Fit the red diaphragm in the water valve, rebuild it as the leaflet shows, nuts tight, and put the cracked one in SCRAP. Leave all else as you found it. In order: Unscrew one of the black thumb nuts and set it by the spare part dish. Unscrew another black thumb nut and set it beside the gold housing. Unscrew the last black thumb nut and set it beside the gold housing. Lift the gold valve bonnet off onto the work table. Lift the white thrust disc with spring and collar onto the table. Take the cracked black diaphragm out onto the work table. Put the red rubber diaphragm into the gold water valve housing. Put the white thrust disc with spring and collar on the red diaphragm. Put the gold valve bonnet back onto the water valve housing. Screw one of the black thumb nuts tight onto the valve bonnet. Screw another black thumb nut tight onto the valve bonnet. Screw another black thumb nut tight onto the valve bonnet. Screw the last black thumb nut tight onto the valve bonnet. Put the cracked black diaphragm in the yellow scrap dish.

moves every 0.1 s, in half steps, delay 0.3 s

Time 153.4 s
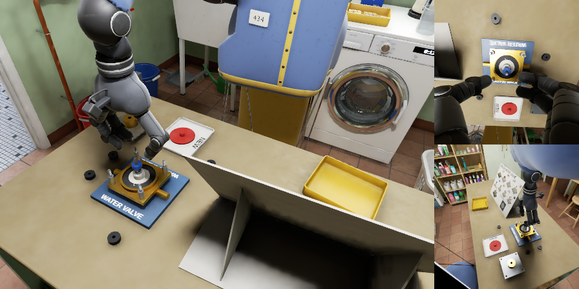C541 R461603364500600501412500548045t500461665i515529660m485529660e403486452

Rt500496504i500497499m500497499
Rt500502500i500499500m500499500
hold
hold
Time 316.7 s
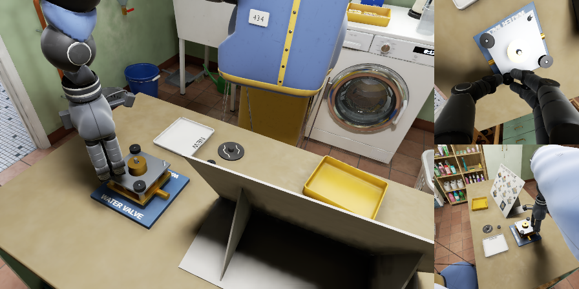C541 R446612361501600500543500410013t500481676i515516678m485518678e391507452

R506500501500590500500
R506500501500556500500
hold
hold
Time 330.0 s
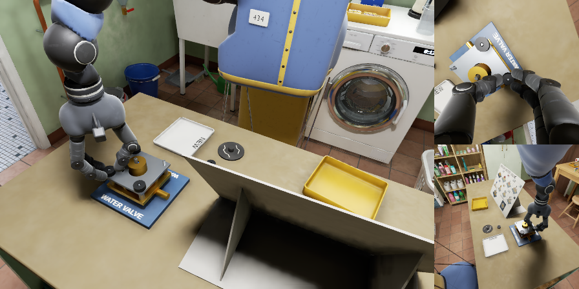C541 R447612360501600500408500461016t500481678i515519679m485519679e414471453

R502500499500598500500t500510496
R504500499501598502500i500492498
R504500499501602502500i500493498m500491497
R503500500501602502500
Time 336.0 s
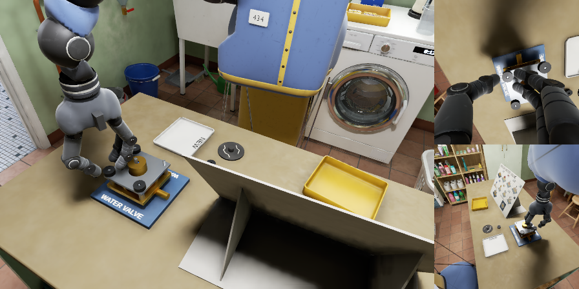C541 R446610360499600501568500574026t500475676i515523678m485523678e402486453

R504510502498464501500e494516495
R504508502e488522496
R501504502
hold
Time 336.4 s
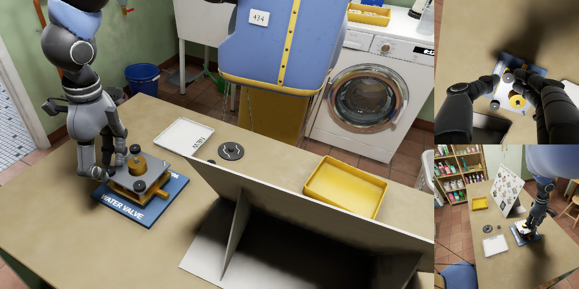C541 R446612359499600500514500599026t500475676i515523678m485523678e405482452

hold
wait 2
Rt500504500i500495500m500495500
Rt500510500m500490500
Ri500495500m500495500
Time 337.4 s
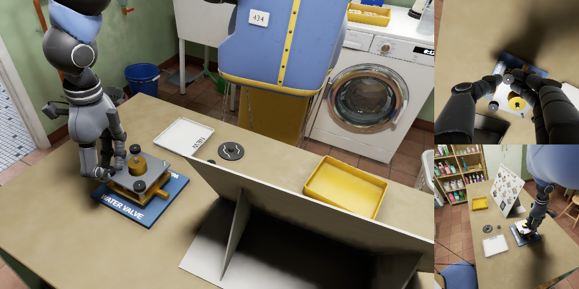C541 R446613359499600500513500599017t500480677i515519679m485519679e404485452

hold
hold
Rt500508497
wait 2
R504496502500510500500
R501496502500546500500
R500496503500582500500t500509497i500494498
R501498504500598500500t500510496i500493498m500493498e483528497
R502498503500600500500t500511496m500490497
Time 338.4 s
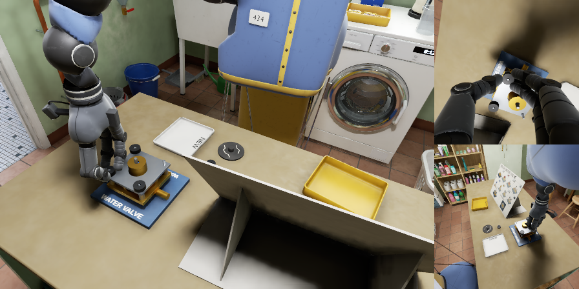C541 R446613359499600500516500599014t500481676i515518678m485517678e403485452

R504498502501598502500t500512496m500489497
R502500503503596500500e487528495
R504502502500596500500t500510496i500498499
R504504502500598500500t500506498i500502501m500492497e486528498
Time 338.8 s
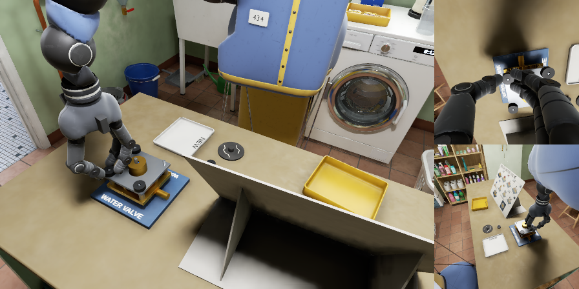C541 R445612360500600500573500568013t500481676i515516677m485517678e400490453

R504504502500598500500t500502499i500504501m500495498
R504506502500600500500
R504506502500598500500i500502501m500497499e486528498
R505506507502598499500i500499500m500499500
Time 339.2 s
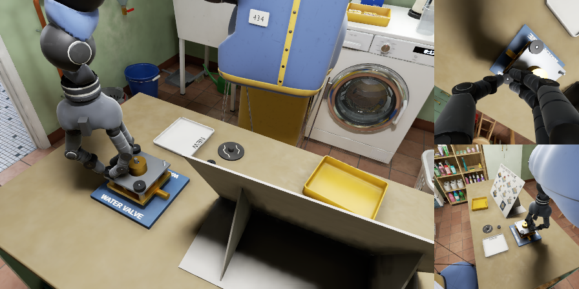C541 R445612360500600500600500503008t500484675i515513676m485516678e397494453

R506506505500598500500i500499500
R505506504500596500500e488528496
R507506503500598500500i500501501m500497499
R507504503500596500500e490524497
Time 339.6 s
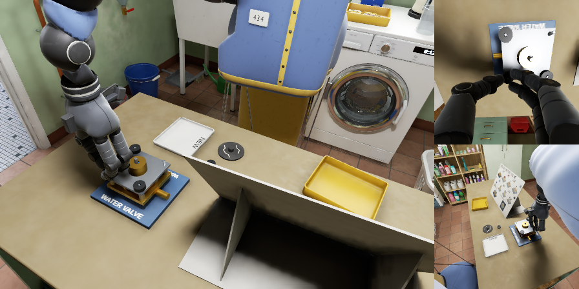C541 R445612360500600500576500435009t500484675i515515677m485515677e394499453

R506506501502598499500
R506504501500596500500e492524496
R506504501500590500500m500494498
R506504501500558500500
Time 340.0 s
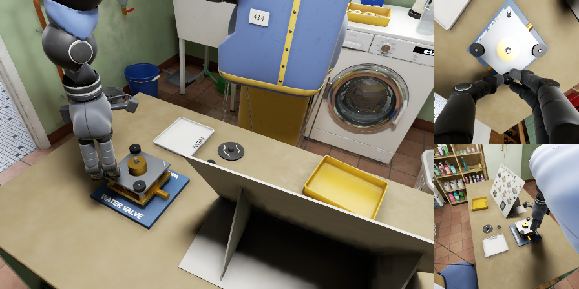C541 R446612361500600500514500401010t500483675i515515677m485517678e392504453

R504504502
hold
hold
R504502502t500501500m500497499e503492500
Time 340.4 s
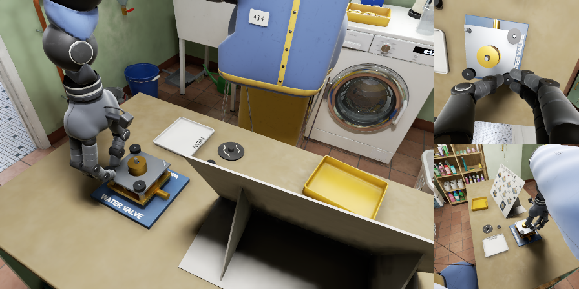C541 R446612360501600500455500411011t500483675i515515677m485518678e391507452

R502498503t500499500m500499500e508482501
R504494502t500498500i500502500m500501500e508480501
R504490502t500497500i500503500m500503500e508478504
R502480503t500496500i500504500m500504500e513466505
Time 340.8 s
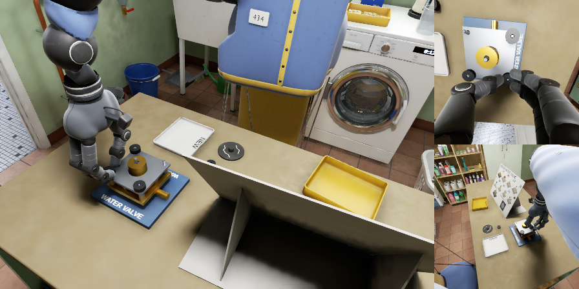C541 R446612360501600500454500411012t500483675i515515677m485518678e391506452

R502470503500496500500i500505500m500504500e517456507
R506460501500478500500t500497501i500505501e517458507
R512458504500458500500t500497501e515468507
R529470514500442500500e512476504
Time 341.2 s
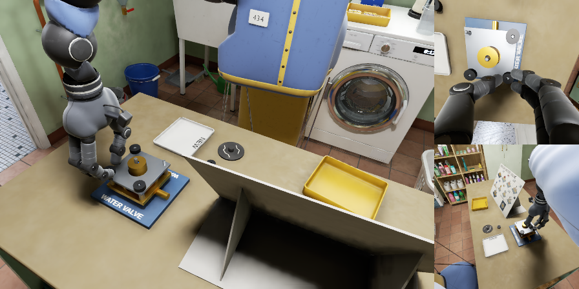C541 R447610361501600500454500411017t500480675i515518677m485521678e394500453

R551484523500430500500e515478497
R574492531500414500500i500501500e520478491
R590496537500402500500e527476486
R597496540500396500500e530474484
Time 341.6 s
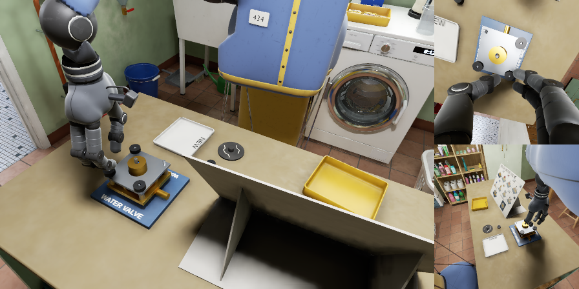C541 R449603362501600500481500402024t500476676i515522678m485524678e397491455

R595498541502392499500e533474481
R596498542502392499500e535474480
R595498541502394499500e528490473
R595498541502394499500e529492472
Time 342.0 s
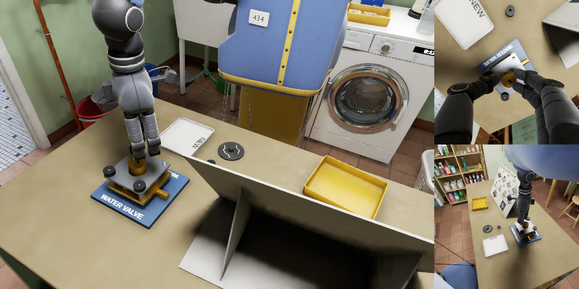C541 R467602369500600500549500413025t500476676i515523678m485524678e404484452

R591504539502392499500e536486472
R576518532502392499500e534490471
R557536526502396499500e527502469
R533562516500398497500e516518467
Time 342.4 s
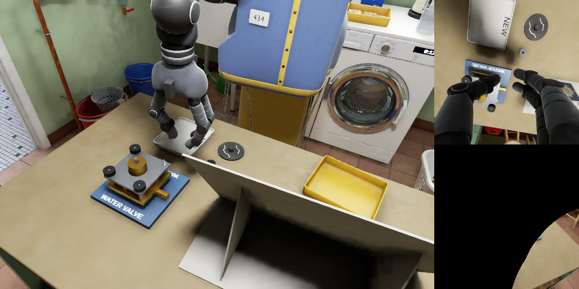C541 R487603378499600500597501476025t500476676i515523678m485524678e412480447

R513576505500406497500e506532467
R504572502500430497500e498538470
R501556502500460500500e497532475
R501530502498484501500e497520485
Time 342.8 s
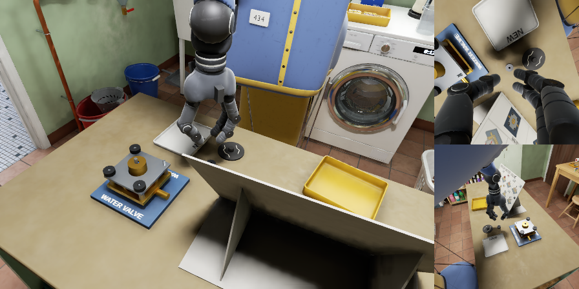C541 R500611383499600500585501553025t500476676i515523678m485524678e419479439

Re497512495
R504500502
R503498500500500500500
hold
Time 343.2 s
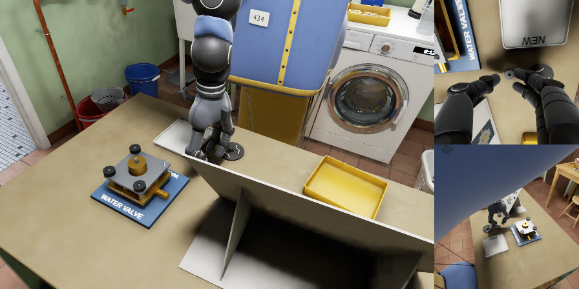C541 R500623383499600501561500579025t500476676i515523678m485524678e420484434

hold
hold
R502512503t500497501i500503500m500502500
R503528505
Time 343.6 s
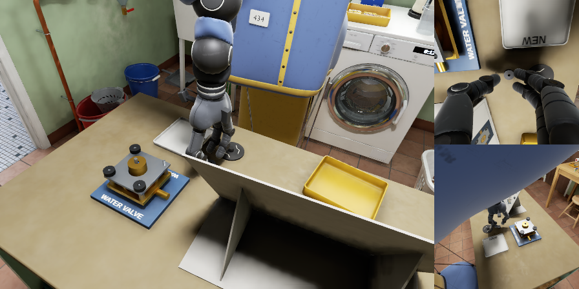C541 R500624383499600501561500579025t500476676i515523678m485524678e420485433

R505532504t500497500
R504526502
R503514500
hold
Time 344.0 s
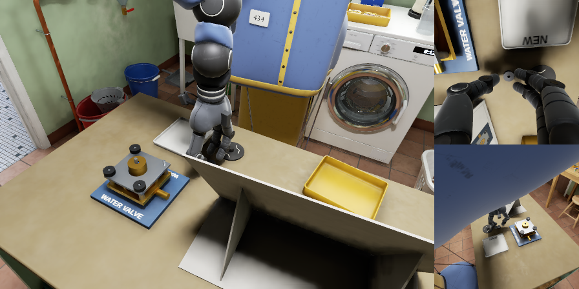C541 R500627383499600501561500579029t500474677i515525678m485525678e420487432

hold
Rt500504500i500495500m500495500
Rt500512500i500487500m500488500
R501498502t500512500
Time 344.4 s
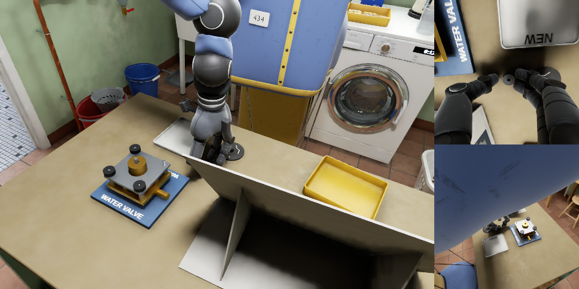C541 R500631383499600501561500579031t500472677i515526678m485525678e420489430

Rt500503499i500497499m500497499
Rt500505497i500496497m500495497
Rt500510495i500493496m500492496
R503494500500494500500t500511496e500494503
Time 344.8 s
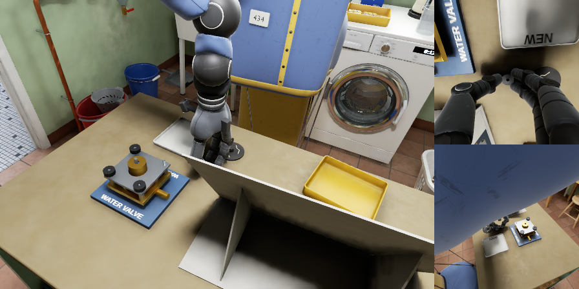C541 R500631383499600501561500579016t500480678i515518679m485518679e420489430

R503476500500472500500t500511496i500493498m500491497e504478512
R504454502500446500500e503464522
R504438502500422500500e505452531
R503428500500410500500e507446537
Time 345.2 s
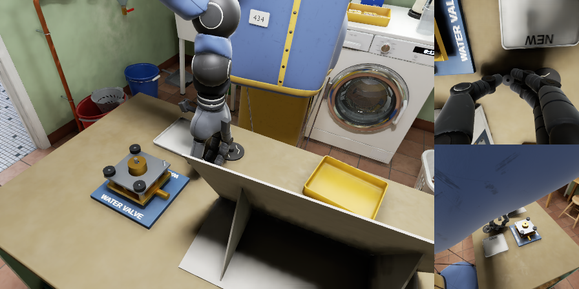C541 R500630383500600501558500582014t500481676i515517677m485518678e420489430

R499430498500406500500e506448540
R494436495500406500500e506452540
R489444491500408500500e504460537
R482456488500414500500e500470532
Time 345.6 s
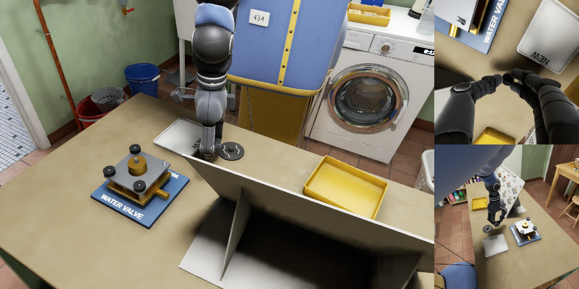C541 R500617383499600500502500600014t500481676i515517678m485518678e422478437

R475464486500414500500e501474529
R470472482500416500500e500480524
R465480478500418500500e497486520
R458488476500420500500e496490515
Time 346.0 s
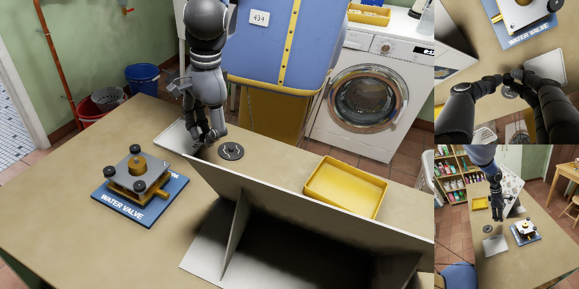C541 R497606381500600499439500579014t500481676i515517678m485518678e424469445

R453492472500420500500e498492514
R452496470500418500500e500494510
R452498470498418501500e500494507
R452498470498420501500
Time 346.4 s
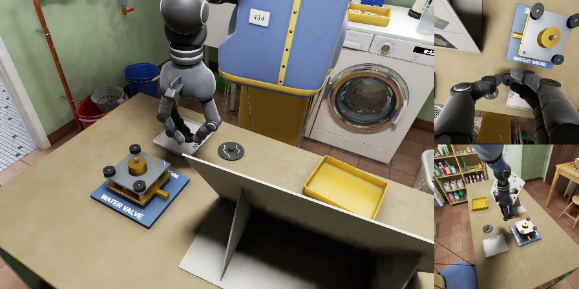C541 R488603376500600499404501528014t500481676i515517678m485518678e424464450

R465510478498442501500e488516494
R481524491500470500500e471540484
R494522499500490500500e468544483
R500510500e476532487
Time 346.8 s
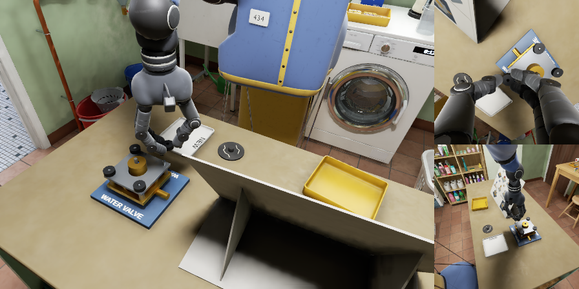C541 R477603369501600499405500470014t500481676i515517678m485518678e424462452

R504500502500500503500e487520492
hold
hold
hold
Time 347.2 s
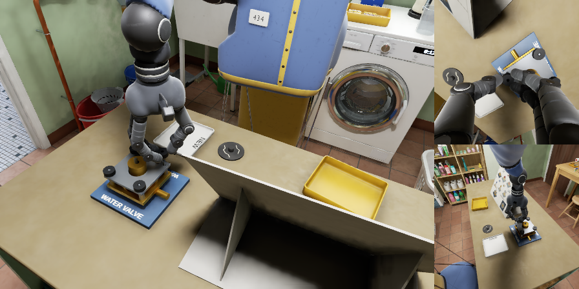C541 R475607369501600500407501463014t500481676i515517678m485518678e418469450

R503498500
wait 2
R503498500
R503502500e489514495
R503508500e484522492
